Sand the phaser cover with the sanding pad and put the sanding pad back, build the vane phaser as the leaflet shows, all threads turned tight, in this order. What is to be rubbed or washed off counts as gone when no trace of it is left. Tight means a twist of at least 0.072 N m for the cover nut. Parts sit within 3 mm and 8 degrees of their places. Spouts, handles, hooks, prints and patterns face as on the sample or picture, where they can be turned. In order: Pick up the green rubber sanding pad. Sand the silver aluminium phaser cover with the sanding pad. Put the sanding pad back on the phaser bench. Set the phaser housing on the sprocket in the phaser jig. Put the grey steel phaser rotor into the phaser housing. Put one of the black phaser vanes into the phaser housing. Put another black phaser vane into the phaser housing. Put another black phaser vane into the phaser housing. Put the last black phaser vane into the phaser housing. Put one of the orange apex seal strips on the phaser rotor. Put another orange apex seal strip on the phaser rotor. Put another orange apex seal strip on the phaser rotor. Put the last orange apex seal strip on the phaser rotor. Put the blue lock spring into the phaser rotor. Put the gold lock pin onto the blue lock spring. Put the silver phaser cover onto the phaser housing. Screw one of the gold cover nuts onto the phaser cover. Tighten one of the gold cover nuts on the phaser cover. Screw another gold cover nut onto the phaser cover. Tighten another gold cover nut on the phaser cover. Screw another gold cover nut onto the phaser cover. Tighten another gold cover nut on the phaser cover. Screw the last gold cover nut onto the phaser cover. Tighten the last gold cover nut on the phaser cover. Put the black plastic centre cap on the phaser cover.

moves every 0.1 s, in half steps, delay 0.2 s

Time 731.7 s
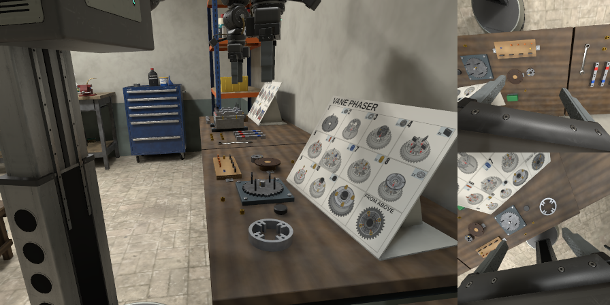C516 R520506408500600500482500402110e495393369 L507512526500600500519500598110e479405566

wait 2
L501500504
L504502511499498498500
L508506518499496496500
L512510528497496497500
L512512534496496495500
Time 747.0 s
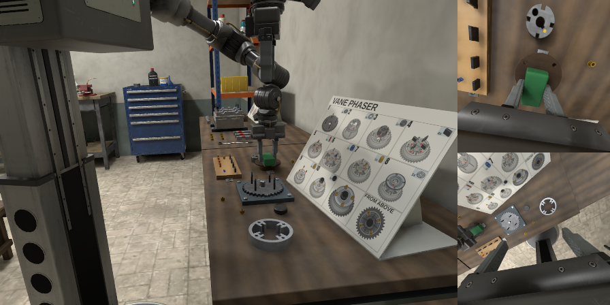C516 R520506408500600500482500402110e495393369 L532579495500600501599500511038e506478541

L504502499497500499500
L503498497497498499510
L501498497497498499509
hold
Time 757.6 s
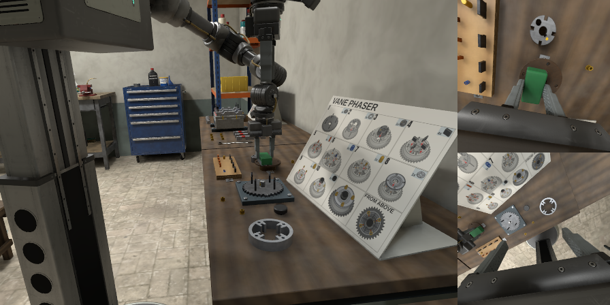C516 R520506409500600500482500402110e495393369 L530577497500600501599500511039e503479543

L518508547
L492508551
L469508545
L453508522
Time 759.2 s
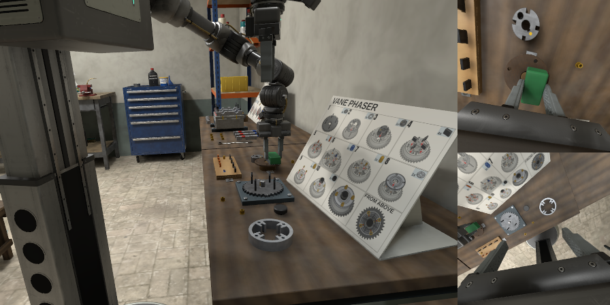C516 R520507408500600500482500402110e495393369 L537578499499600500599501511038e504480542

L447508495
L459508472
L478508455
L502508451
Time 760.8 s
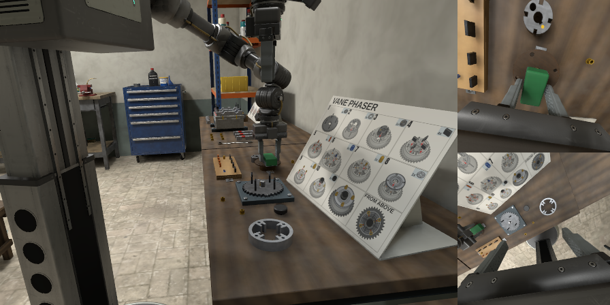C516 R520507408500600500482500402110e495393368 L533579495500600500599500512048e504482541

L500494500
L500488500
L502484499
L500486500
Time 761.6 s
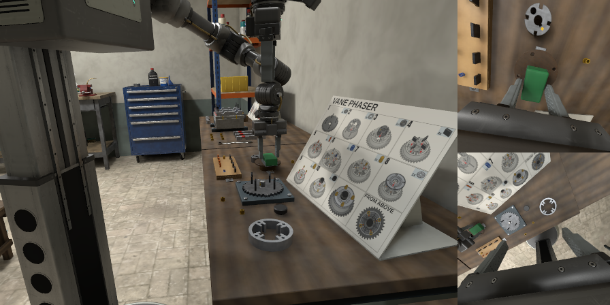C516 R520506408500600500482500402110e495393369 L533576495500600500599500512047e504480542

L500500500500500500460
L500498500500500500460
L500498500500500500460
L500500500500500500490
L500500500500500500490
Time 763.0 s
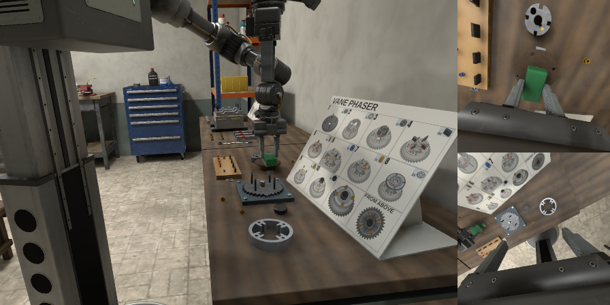C516 R520506408500600500482500402110e495393369 L533576495500600500599500512038e504480542

L519514549
L497512554502500499500
L472510548
L454510526
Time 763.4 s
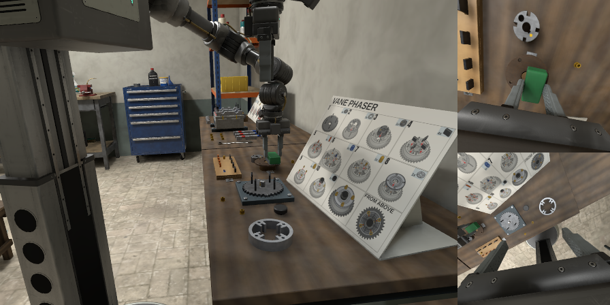C516 R520506408500600500482500402110e495393369 L536576500500600500599500511039e504479543

L445512500
L455510473
L472510455
L500508451
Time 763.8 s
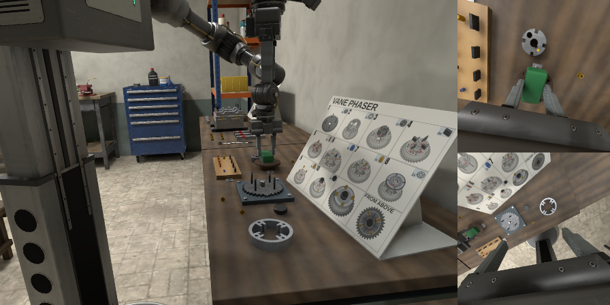C516 R520506409500600500482500402110e495393368 L530577503502600500599498511039e499479548

L528510459
L544508481
L550508504
L539508529
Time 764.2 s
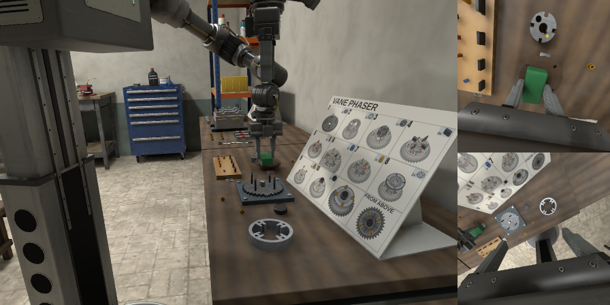C516 R520506409500600500482500402110e495393369 L530577496500600500599500511039e502481543

L521508548
L496508550
L470508542
L453508522
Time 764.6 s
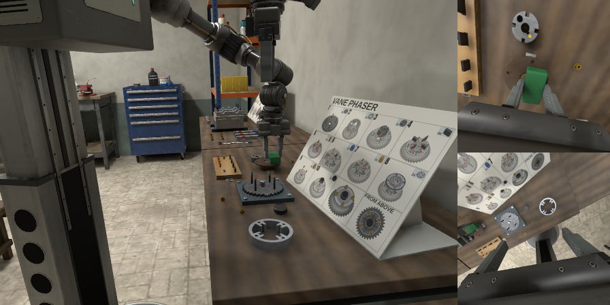C516 R520507408500600500481500402110e495393369 L537577501500600499599500511038e503480543

L447508499
L457510474
L477510457
L500510451
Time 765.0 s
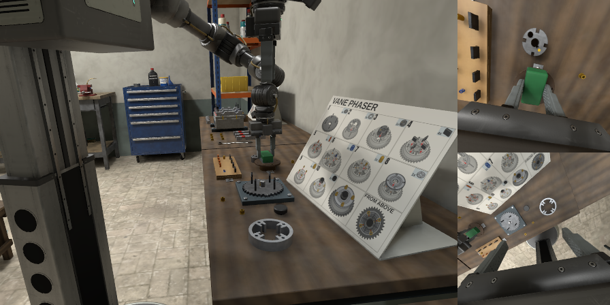C516 R520506408500600500481500402110e495393368 L529578503501600500599499511039e499480548

L526508457
L534508469
L526508483
hold
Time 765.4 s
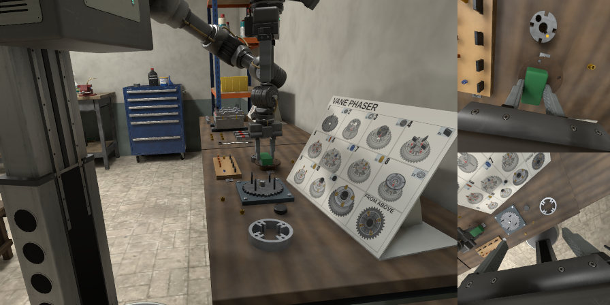C516 R520506409500600500482500402110e495393369 L530578496501600500599499511039e501482544

hold
hold
L502502499
L502498499500500500510
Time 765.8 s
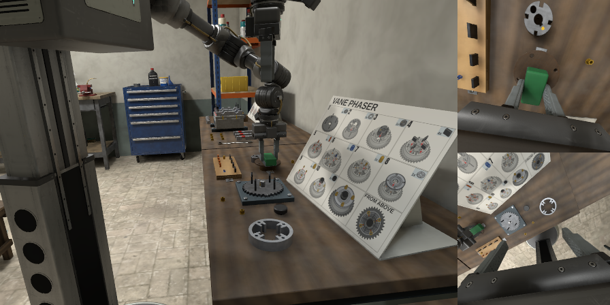C516 R520506408500600500482500402110e495393369 L532578495500600500599500511038e503483541

L502498499500500500509
hold
hold
hold
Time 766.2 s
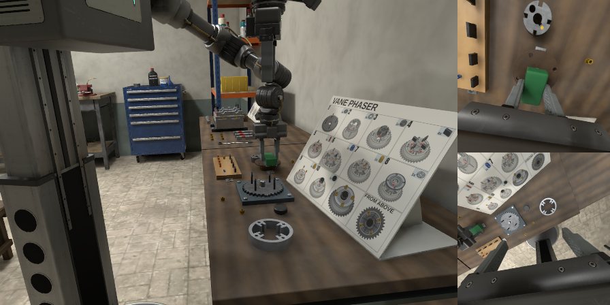C516 R520507408500600500481500402110e495393368 L533578495500600500599500511038e503482541

hold
hold
L500496500
L498490501
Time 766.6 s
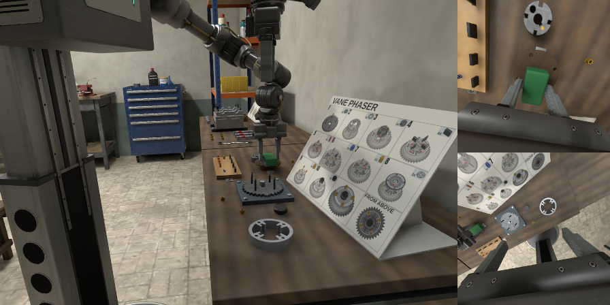C516 R520506408500600500482500402110e495393368 L532578495500600500599500511047e503482541

L499488498
L500488500
hold
hold
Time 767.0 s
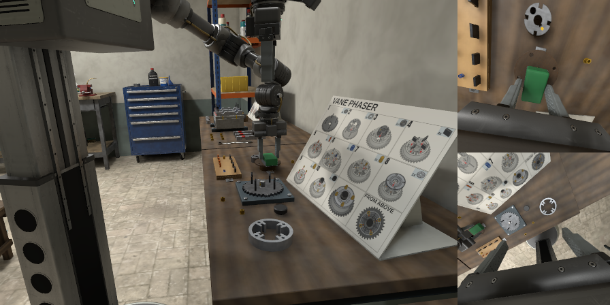C516 R520506408500600500482500402110e495393369 L532576495500600500599500511047e503482541

hold
L497500499500500500460
L497500499500500500460
L500500500500500500460
L500500500
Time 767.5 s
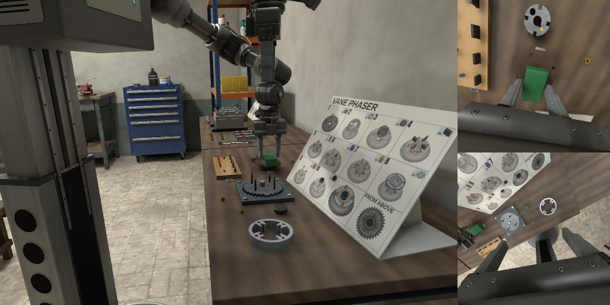C516 R520507409500600500482500402110e495393369 L532576495500600500599500511047e503481542

L500500500500500500490
L500500500500500500490
L500500500500500500490
L500500500500500500490
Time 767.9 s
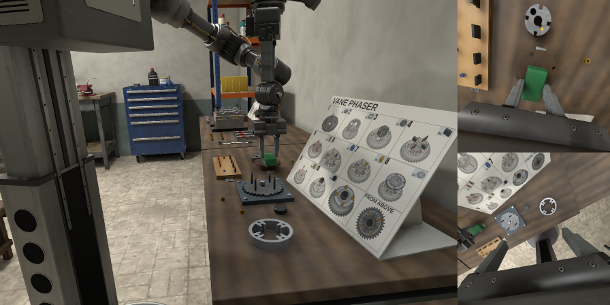C516 R520506408500600500482500402110e495393369 L532576495500600500599500511038e503481542

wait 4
L508504506
L527512518
L531516534
L519514549
L495512553
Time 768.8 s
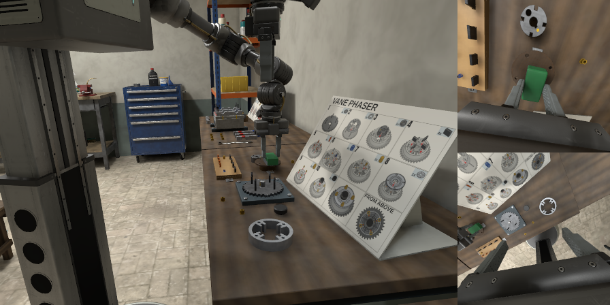C516 R520506408500600500482500402110e495393369 L535576496500600500599501511038e504481541

L471510546
L453510524
L447510499
L455510473
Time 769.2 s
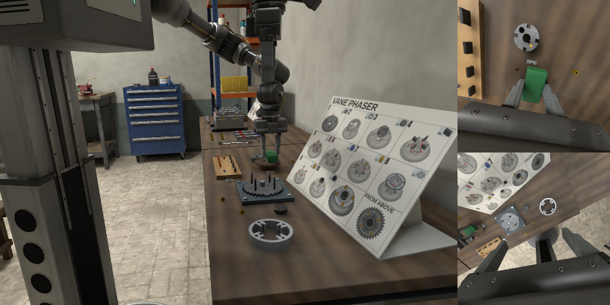C516 R520507408500600500482500402110e495393368 L534576504501600499599499511039e500479547

L476510455
L503508453
L526508459
L545508478
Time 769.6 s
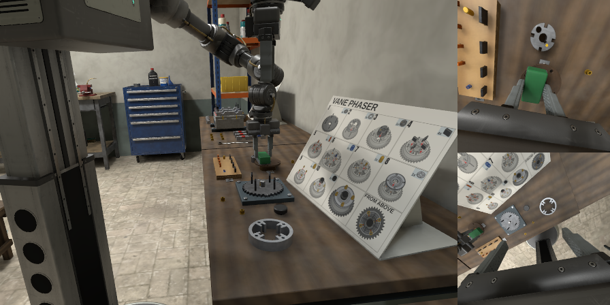C516 R520506409500600500482500402110e495393369 L528577499500600500599500511039e499481547

L549508502
L539506527
L521506548
L494506551
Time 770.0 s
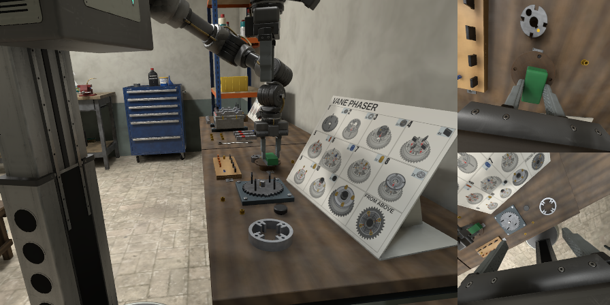C516 R520506408500600500482500402110e495393369 L535577497499600500599501511039e503482541

L470508542
L452508521
L446510495
L458510470
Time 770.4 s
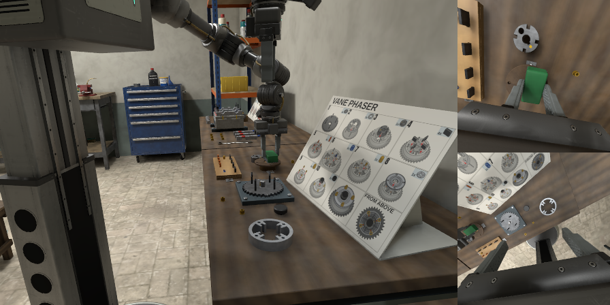C516 R520507408500600500481500402110e495393368 L534577504501600500599499511038e500480546

L478508455
L504508450
L528508459
L535508471
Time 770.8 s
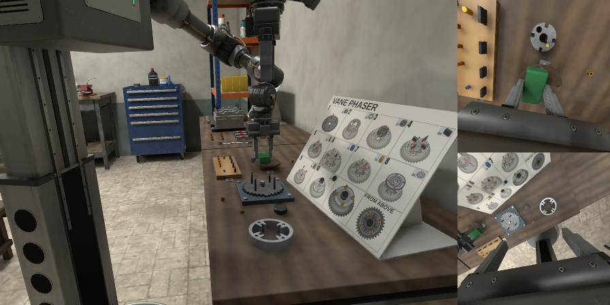C516 R520506409500600500482500402110e495393369 L528578499501600500599499511039e499482547

L525506485
hold
hold
hold
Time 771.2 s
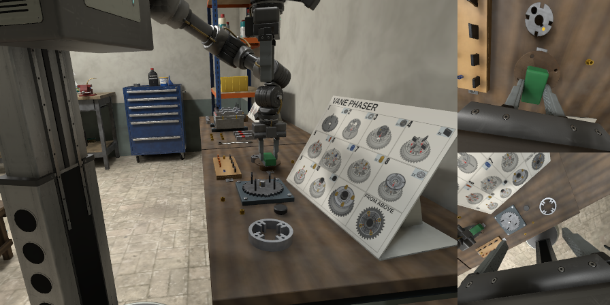C516 R520506408500600500482500402110e495393369 L532578495500600500599500511038e502483541

L504504501
L518506511
L534506524
L527508542501498497500
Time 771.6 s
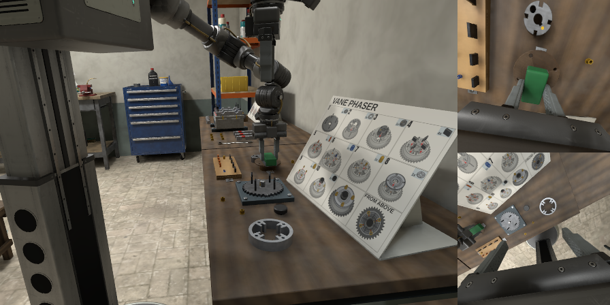C516 R520506408500600500482500402110e495393369 L533578495500600500599500511038e503483541

L507508551
L477508550
L459508533
L449510507
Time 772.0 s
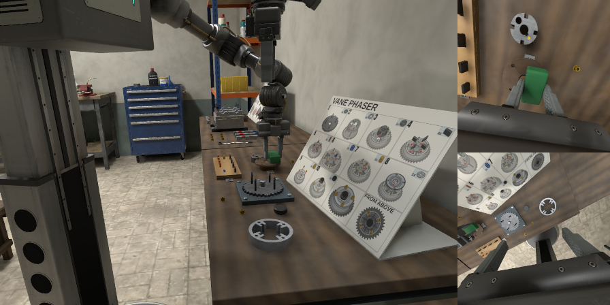C516 R520507408500600500481500402110e495393368 L537578502501600499599499512038e502482543

L450510483
L466508463
L490508453
L516508454
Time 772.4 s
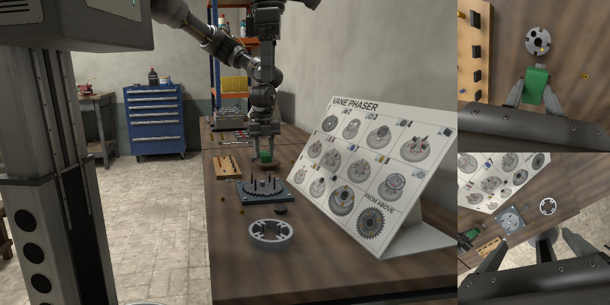C516 R520506409500600500482500402110e495393368 L528578502502600500599498512038e497482548

L534508463
L532506476
hold
hold
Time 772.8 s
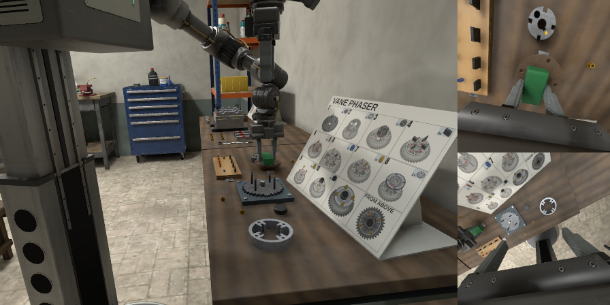C516 R520506409500600500482500402110e495393369 L531579496501600500599499512039e501484542

hold
hold
L510506505500500500500
L527508518499500503500
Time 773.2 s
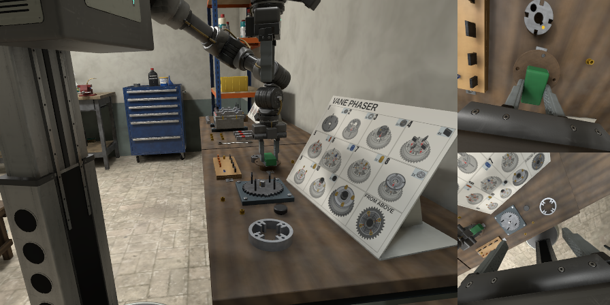C516 R520506409500600500482500402110e495393369 L532579495501600500599499511038e502484541

L533508535
L519508550
L495508553
L469508545
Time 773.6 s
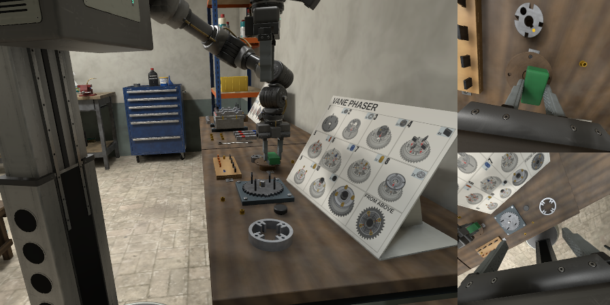C516 R520506408500600500481500402110e495393368 L536579498499600499599501511038e503484541

L453508522
L448508497
L457508474
L476508455
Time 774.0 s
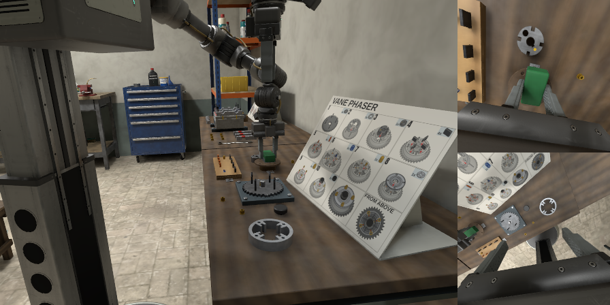C516 R520506408500600500482500402110e495393368 L532579504501600499599499512038e498482547

L502508451
L527508457
L535506471
L525506485
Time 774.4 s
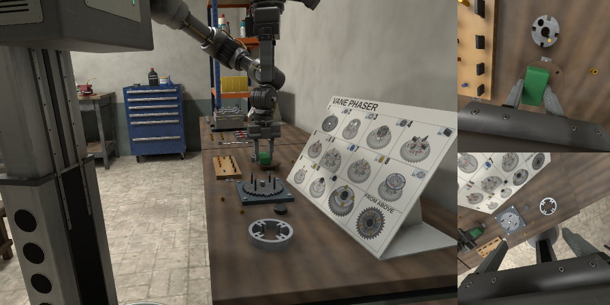C516 R520506409500600500482500402110e495393369 L529579497500600500599500512038e499484544

L511506494
hold
hold
L504496499
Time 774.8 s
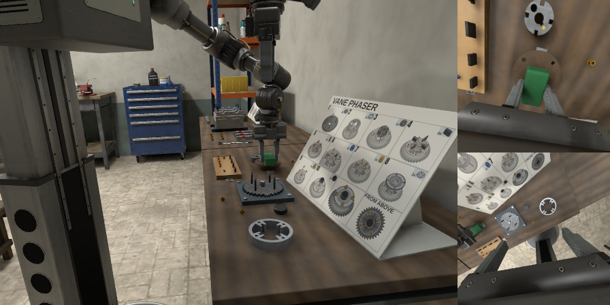C516 R520506408500600500482500402110e495393369 L532579495499600500599501512038e502485541

L506486498
L523476499
L542474498
L569480498
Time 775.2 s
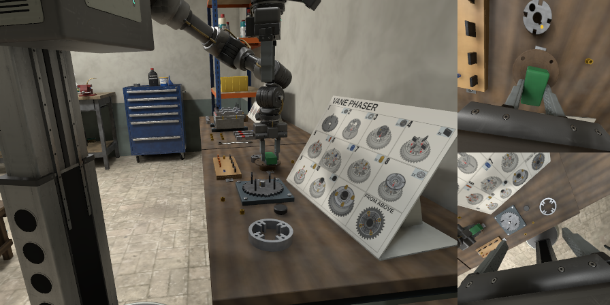C516 R520507408500600500481500402110e495393368 L533578495499600500599501511038e502484541

L592490498
L609496499501500497500
L613500497
L599508498
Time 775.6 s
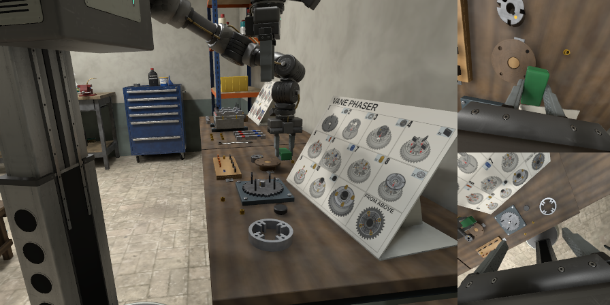C516 R520506409500600500482500402110e495393369 L548575494499600499599501511038e508482535

L582518497
L555532500
L534540499
L517538501
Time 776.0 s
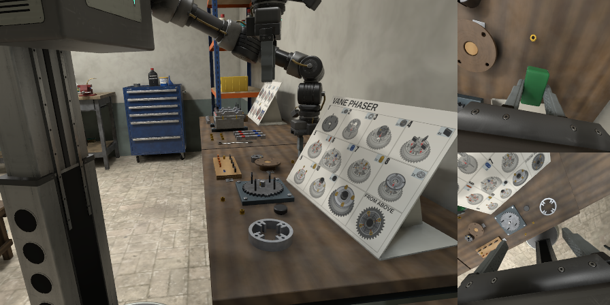C516 R520506408500600500482500402110e495393369 L567577494500600499599500511038e517481518

L507528502
hold
L498504501500502500500
hold
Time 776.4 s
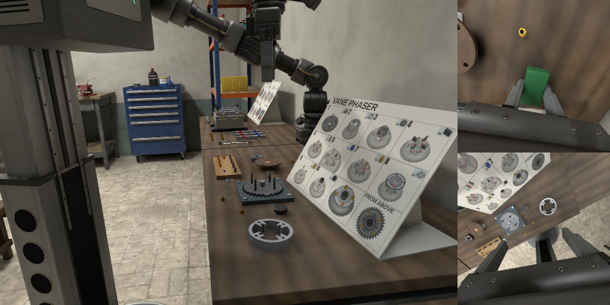C516 R520507408500600500482500402110e495393369 L571584494500600500599500511038e519483506

hold
hold
L500502500
hold
L499504498
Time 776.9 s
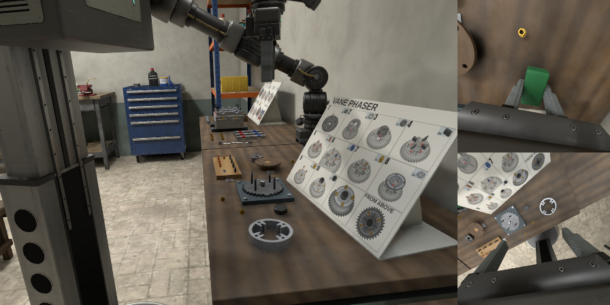C516 R520507408500600500482500402110e495393369 L570584494500600500599500511038e519483506

L499508498
L500512500
L500512500
L500508500
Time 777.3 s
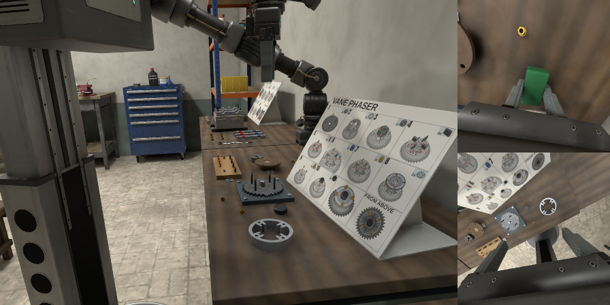C516 R520506409500600500482500402110e495393369 L570586494500600500599500511038e519484504

L500500500
hold
hold
hold
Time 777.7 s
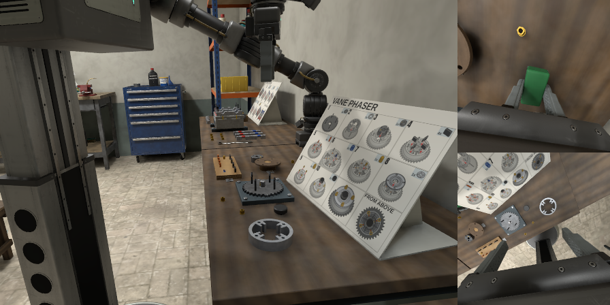C516 R520506408500600500482500402110e495393369 L570586494500600500599500510038e520485502

hold
hold
L500500500500500500524
hold
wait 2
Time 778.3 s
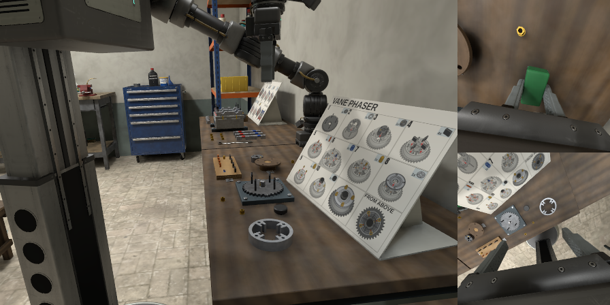C516 R520507408500600500482500402110e495393369 L571586494500600500599500511038e519485502

hold
hold
R495500491500504500500 L499488498
R491502480500508500500e505506471 L498476501
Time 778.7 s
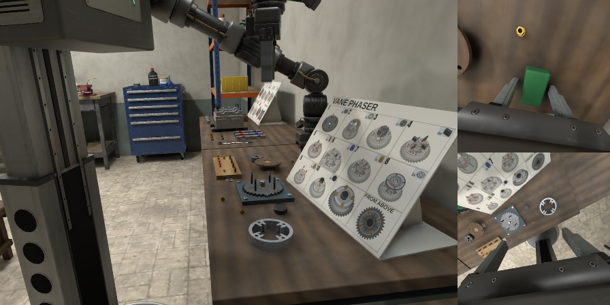C516 R520507408500600500482500402110e495393369 L571587494500600500599500511062e519485502

R483504462500514500500e509510446 L499454503
R476506441500522500500 L492438503500500500540
R467506422500530500500 L473434496500500500540
R458508409500536500500e495506406 L444444496500500500540
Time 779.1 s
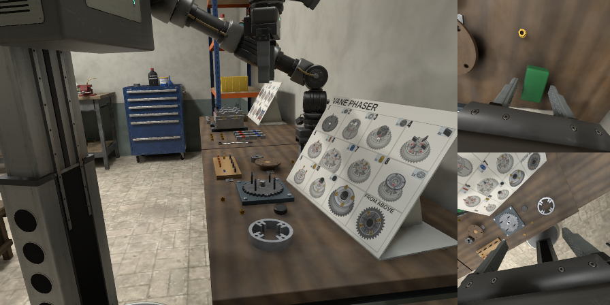C516 R518507405500600500476500403110e496394363 L570582494500600500599500511062e519483509

R454508402500538500500e493518388 L413462494498500501540
R456510401500538500500e492530378 L395478489498500501531e461494583
R457510400500538500500e484530385 L383492485e466488569
R457510399498540501500e476536381 L379500480e472488554
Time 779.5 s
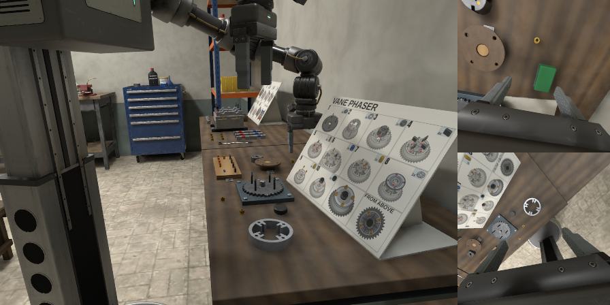C516 R511508387500600500454500411110e495396344 L561571494501600500599499511093e514479526

R456510401498540501500e466542383 L388504464e480502528
R455510399500540500500e457542381 L396502443e498504501
R456510401500538500500e446532392 L417502418e522502465
R457510400500538500500e438538392 L437500401e545492434
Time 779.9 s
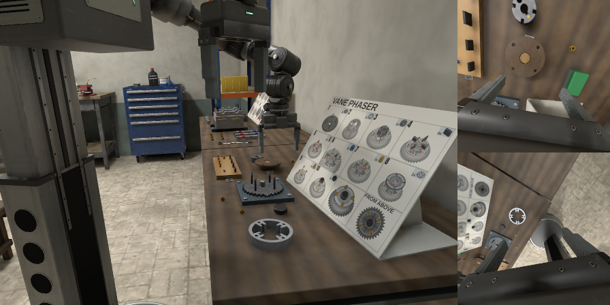C516 R502510367500600500431500427110e490403320 L538569490501600500599499511110e508478538

R457512399499538503500e429538397 L454502389501500502500e552496410
R457512399499540503500e419540399 L467500385e551496396
R457510400500538500500e411540406 L478500385e546498387
R456508401500540500500 L485498382e541492380
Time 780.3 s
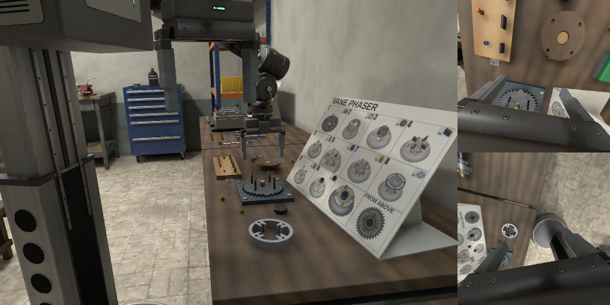C516 R493512347500600500414500449110e477411297 L524570471501600500599499511110e515477526

R454508402500540500500 L491498381e534490376
R456510401498540501500 L493498380e521496377
R457510400498538501500 L493500382e509504383
R459510404498536501500 L493500382e500504384
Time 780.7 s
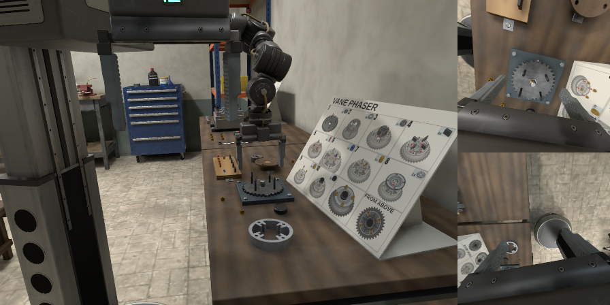C516 R484514327500600501403500474110e457418279 L520570447500600500599500511110e523476503

R463508416500534500500 L493500382e498490378
R468506431500528500500 L493498382e491484376
R478504453498520501500 L494498384e481490382
R486502471498512501500 L496500383
